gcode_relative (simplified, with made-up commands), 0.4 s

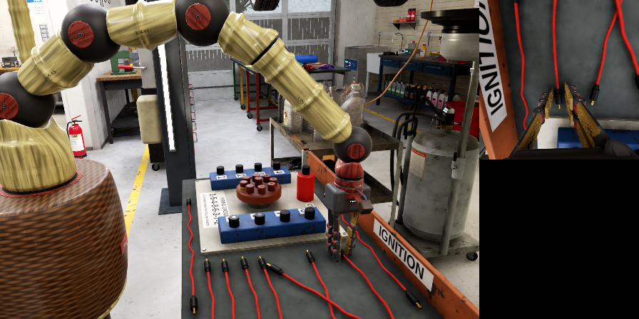R 752 -52 22, -1 5 -100, -98 -19 0, 26. Base. Camera 479 -814 548, 3 94 -34, 100 -5 -4

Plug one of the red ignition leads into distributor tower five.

G91 G1 X0.0 Y0.0 Z0.0 A0.0 B0.1 C0.0 S0.3
